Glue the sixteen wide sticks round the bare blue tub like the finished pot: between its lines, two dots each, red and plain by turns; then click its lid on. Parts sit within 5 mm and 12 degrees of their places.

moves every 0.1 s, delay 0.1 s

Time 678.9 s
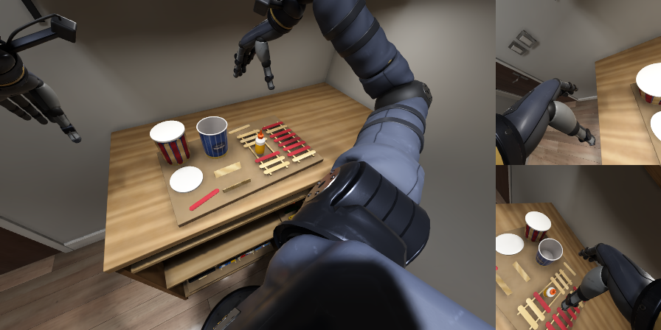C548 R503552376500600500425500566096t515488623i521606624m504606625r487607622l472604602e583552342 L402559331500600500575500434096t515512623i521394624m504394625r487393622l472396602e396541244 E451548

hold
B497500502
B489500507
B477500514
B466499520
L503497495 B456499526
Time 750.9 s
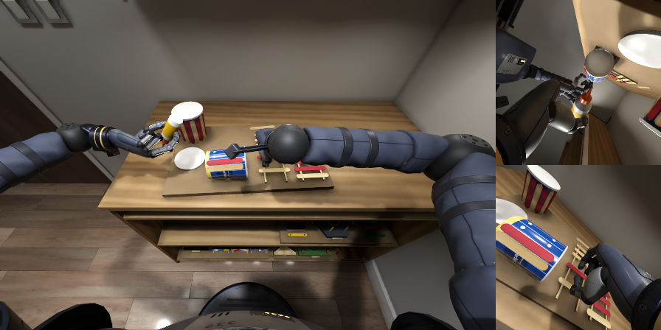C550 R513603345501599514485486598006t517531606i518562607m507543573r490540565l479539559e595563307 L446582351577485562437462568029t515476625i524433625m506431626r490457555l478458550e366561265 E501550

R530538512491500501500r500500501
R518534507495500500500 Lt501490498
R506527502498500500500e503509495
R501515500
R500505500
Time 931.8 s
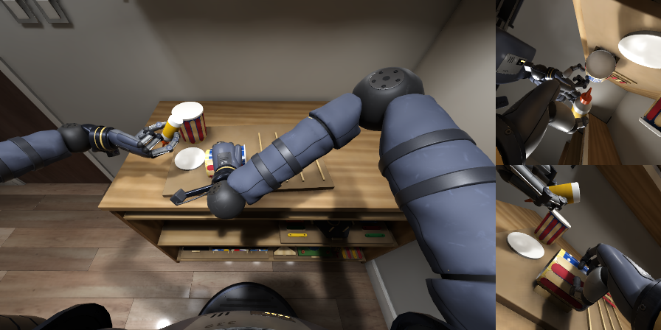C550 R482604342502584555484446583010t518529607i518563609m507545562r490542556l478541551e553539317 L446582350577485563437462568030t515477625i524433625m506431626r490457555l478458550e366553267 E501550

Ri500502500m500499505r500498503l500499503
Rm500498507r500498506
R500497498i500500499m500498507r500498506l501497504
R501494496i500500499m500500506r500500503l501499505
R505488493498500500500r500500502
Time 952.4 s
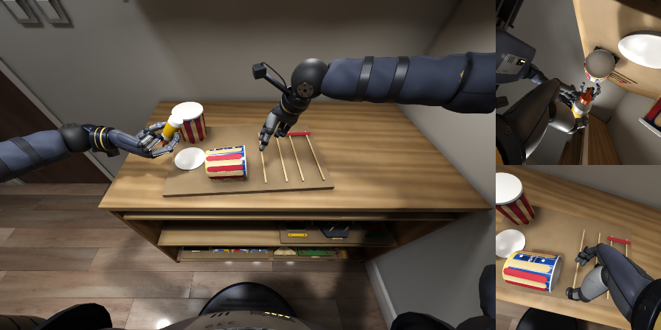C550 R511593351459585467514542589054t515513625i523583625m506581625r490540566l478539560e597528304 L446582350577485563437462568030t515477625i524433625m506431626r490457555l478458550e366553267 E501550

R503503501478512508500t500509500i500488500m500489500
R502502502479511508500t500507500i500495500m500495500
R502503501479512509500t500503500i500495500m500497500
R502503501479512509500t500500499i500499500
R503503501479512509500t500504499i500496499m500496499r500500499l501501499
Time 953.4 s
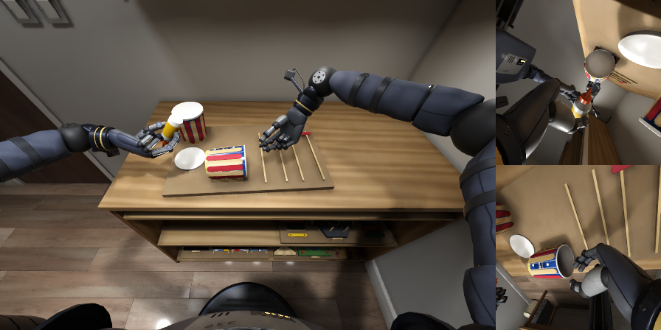C550 R512593352418525449517596520022t515529624i523566625m506566624r490540564l479539558e597545307 L446582350577485563437462568030t515477625i524433625m506431626r490457555l478458550e366553267 E501550

R497506498480511508500i500502501
R490511497481510507500e497530502
R484513498488506505500
R482512499
R488506499 Lt500491498i499505499m500507498
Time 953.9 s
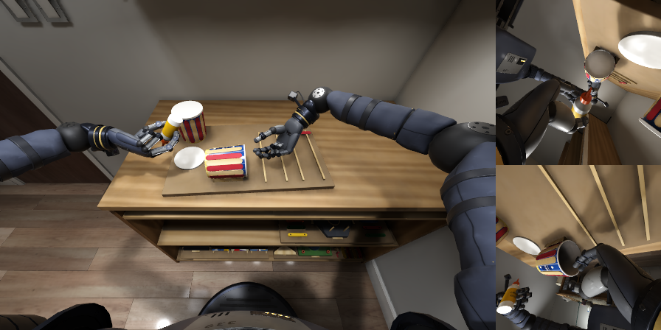C550 R507597351408500460505599488028t515525624i523568626m506568625r490540566l478539560e596557307 L446581350577485563437462568030t515477625i524433625m506431626r490457555l478458550e366553267 E501550

R496502498500500500500
R500500499
hold
hold
R500500500
hold
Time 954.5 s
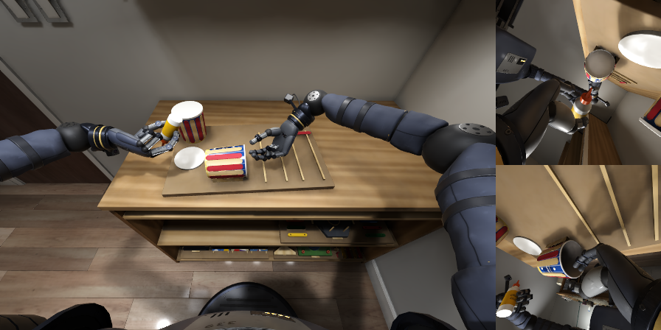C550 R505598351409500460505599488028t515525624i523568626m506568625r490540566l478539560e594558308 L446581350577485563437462568030t515477625i524434625m506432626r490457555l478458550e366553267 E501550

hold
R488500500
R476501499
R473501498
R477501499t500504500i500495500m500496500
R487501499t500505500i500494500
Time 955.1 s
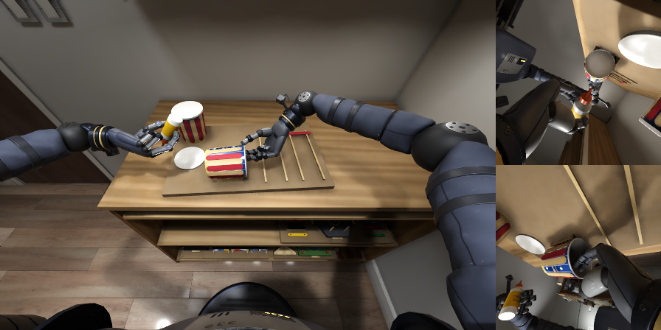C550 R497599351409500459505599488028t515525624i523568626m506568625r490540566l478539560e590559310 L446581350577485563437462568030t515477625i524434625m506432626r490457555l478458550e366553267 E501550

Ri500494499m500495500
Rt500504500i500494499m500495500
Ri500495500m500495500
Rt500503500m500495500
Rt499503500i500496500m500495500
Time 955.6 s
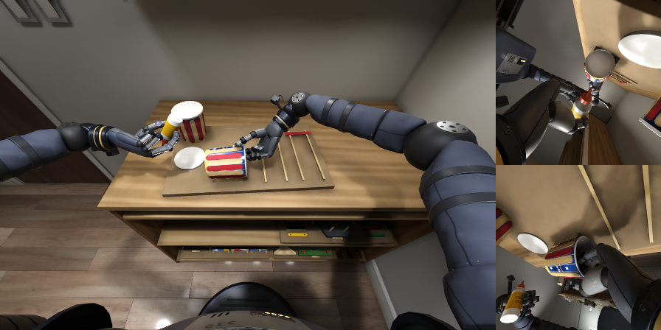C550 R493599350409500460505599488013t516531624i523559625m506561625r490540566l478539560e587559311 L446581350577485563437462568030t515477625i524434625m506432626r490457555l478458550e366553267 E501550

Rt499504500i500495500m500495500
Rt500504500i500495500m500495500
Rt500504500i500495500m500495500
Rt500504500m500496500
Rt500504499i499498499m500498499r500500499
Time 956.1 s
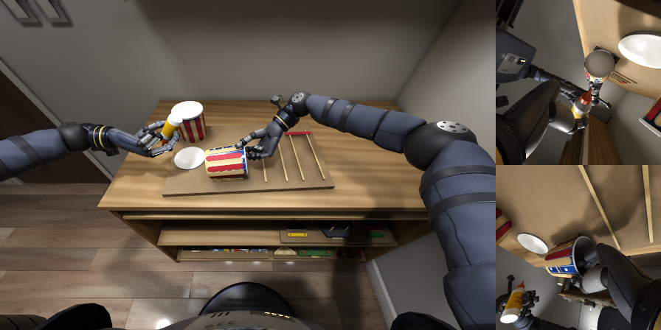C550 R493599350409500460505599488003t515536624i524553626m507554626r490540566l478539560e588559311 L446581350577485563437462568030t515477625i524434625m506432626r490457555l478458550e366553267 E501550

R500498500501500500500t501510496i499496497m499496497r500500497l501500498
R500491499503500500500t502516494i498493497m499494496
R500484497505501499500t502516494i498492497m499493496r500500497l501500497
R501487493512500499500i498491497m499492496r500500497
R502494491518500499500r500500497l501500497e520485491
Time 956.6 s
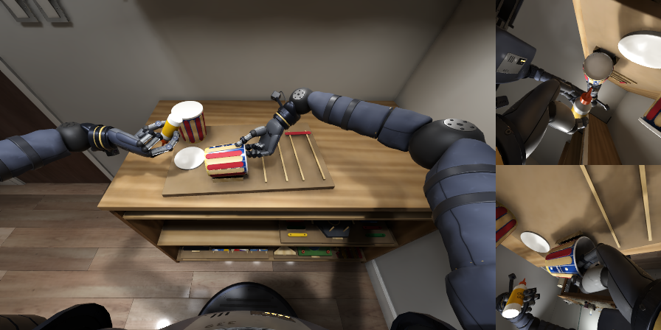C550 R493597350408501460506599491000t515538624i524553625m506553625r490540564l479539558e589557311 L446581350577485563437462568030t515477625i524434625m506432626r490457555l478458550e366553267 E501550

R502499490520500499500r500500497e520485490 Le500496501
R501500489521500499500r500500497l500500498
R501501489521500499500t502516494r500501497l500500498
R501502490520500498500
R501500493516500499500l500501498
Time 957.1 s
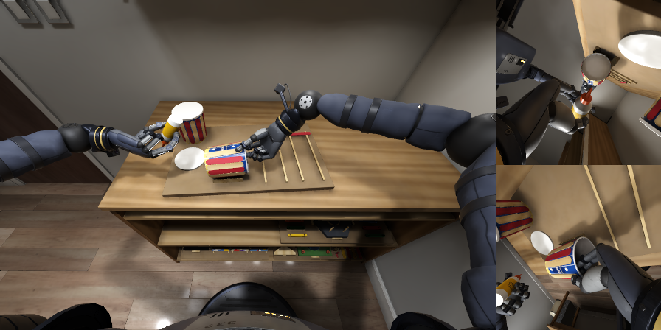C550 R494596345409518464508595529000t515538624i524552626m505552625r491540559l479539553e599551306 L446582350577485563437462568030t515477625i524434625m506432626r490457555l478458550e366552267 E501550

R500500495511500500500r499501499
R500501497
hold
Rm500493497r500501499l500501499
hold
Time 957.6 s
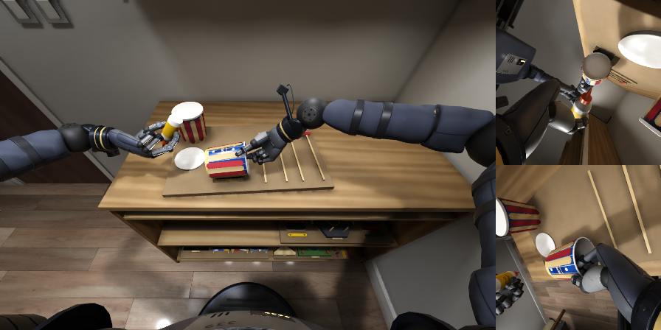C550 R494596343409525468509589545000t515538624i524552626m505552625r490541557l479540552e603548303 L446582350577485563437462568030t515477625i524434625m506432626r490457555l478458550e366552267 E501550

hold
R501504500501501502500
R501509500502502504500
R501511501502503505500
R501510501502502504500t501512496i498493497m500495497r500501500
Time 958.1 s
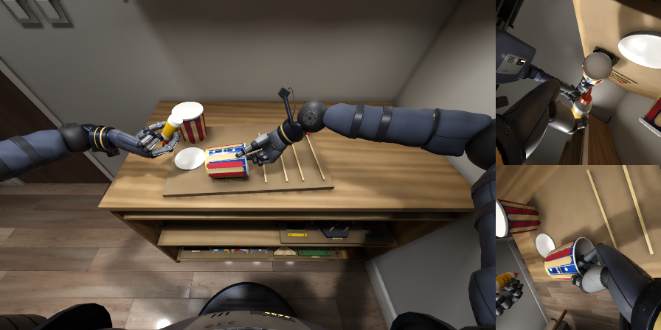C550 R494598343408523470507589546000t515538624i524552626m506552625r490542556l478541551e604550303 L446582350577485563437462568030t515477625i524434625m506432626r490457555l478458550e366552267 E501550

R500506500t500504499i499498499m500498499
Rt500499500i500501500m500501500r500499500
Rt500498500i500502500m500502500r500499500
Rt500497500i500503500m500503500
Rt500496500i500504500m500504500
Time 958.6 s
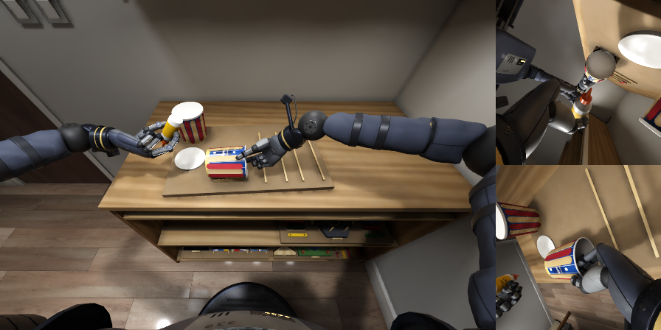C550 R494601343406520472505588547003t515535624i524554626m506554625r490542556l478541551e605553302 L446582350577485563437462568030t515477625i524434625m506432626r490457555l478458550e366552267 E501550

Rt500493500i500510500m500510500r500500503l500499501
Rt500496500r500499504l500498505
Rr500499507
hold
R502500500t500499500r500500504l500501503
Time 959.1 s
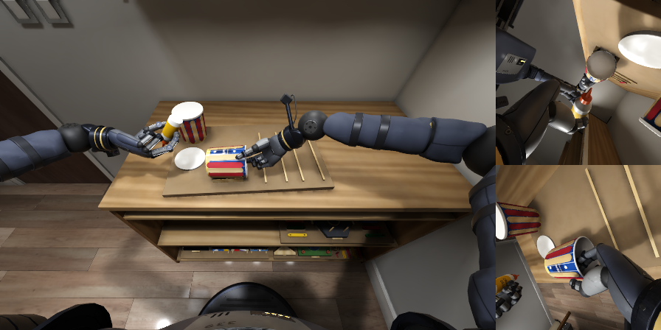C550 R494601343406520472505588547020t515530624i524564626m506564625r490541561l478539555e605553302 L446582350577485563437462568030t515477625i524434625m506432626r490457555l478458550e366552267 E501550

R511499500l500501503
R521497501500500499500r500500502l501500502
R527493504500500494500l501500501e511487491 Le500500500
R526488507501500488500l501500501
R520485509501500483500l500499501
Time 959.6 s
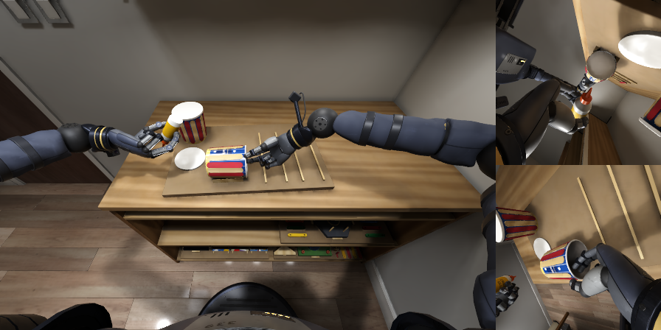C550 R502600344407524472508588547021t515529624i524565626m506564625r490541566l479540558e609551299 L446582350577485563437462568030t515477625i524434625m506432626r490457555l478458550e366552267 E501550

R514484510501500480500
R511484510501500479500
R509485509501500481500
R508488507501500485500
R505491504501499489500
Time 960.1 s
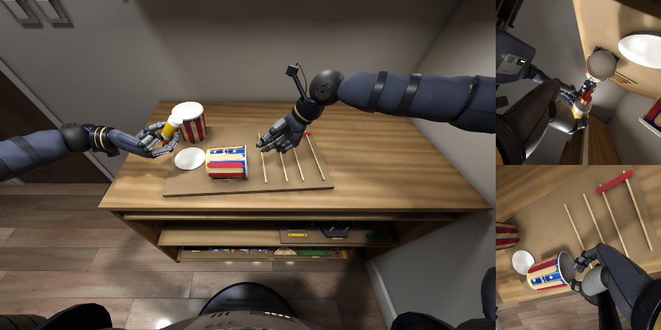C550 R511593349421555473537579549021t515529624i524565626m506564625r490540566l478539559e604535301 L446582350577485563437462568030t515477625i524434625m506432626r490457555l478458550e366552267 E501550

R502496502
R501499501500500498500
hold
hold
hold
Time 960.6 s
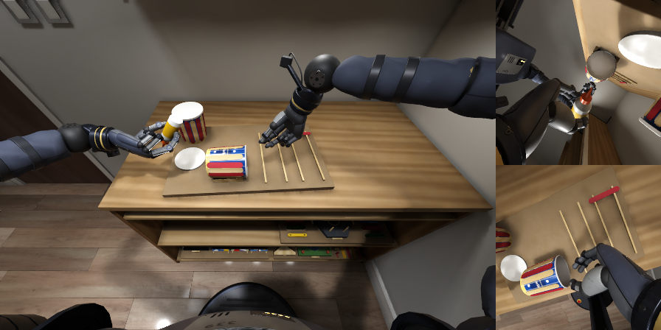C550 R513591350427563473545574550021t515529624i524565626m506564625r490540566l478539559e600531302 L446582350577485563437462568030t515477625i524434625m506432626r490457555l478458550e366552267 E501550

Rt500496501i500506501m500497498
Rt500484503i498519503m499485486
Rt500470501i496530501m499480468
Rt501467498i493531497m500487461
Rt500475496i494521495m501495467
Ri496510497m501500484
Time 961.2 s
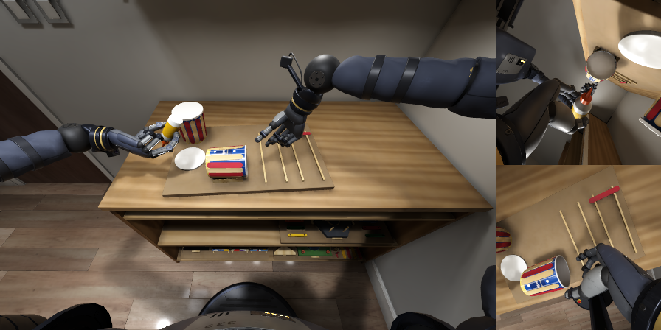C550 R513591350427563473545574550055t515500626i519596627m505544592r490540566l478539559e600531302 L446582350577485563437462568030t515477625i524434625m506432626r490457555l478458550e366552267 E501550

Rm500499493
hold
R501500501501499500500t500504501i499496501
R506502507503496497500t500512502i499487502e498497500
R511505514506492494500t501515501i500484498e496498502
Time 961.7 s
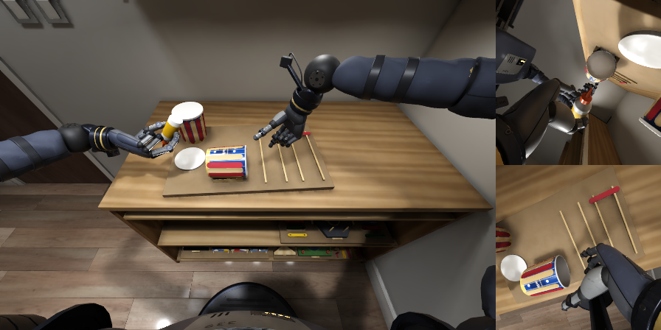C550 R513591350427563473545574550072t515488623i516605624m506543575r490540566l478539559e600531302 L446582350577485563437462568030t515477625i524434625m506432626r490457555l478458550e366552267 E501550

R516508521510487492500t500512498i500488495e496501503
R520511527512484491500t500509492i500489485e496502503
R522512528513483490500t500511485i501489485
R522511528514484489500t501510485i502490489
R522511528514484489500t501511490i501490496
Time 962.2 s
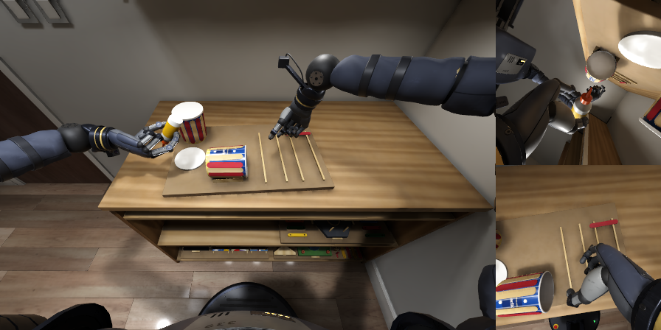C550 R523596362445578470539556573036t515510617i515579611m506543575r490540566l478539559e598531304 L446582350577485563437462568030t515477625i524434625m506432626r490457555l478458550e366552267 E501550

R522511527513483489500t501511496i501489500
R522512527513483489500t501509498i501490500
R522512527513484489500t501509499i501495500
R522512526514484490500i501497500e500504501
R522512526514483490500i500498500m500501500
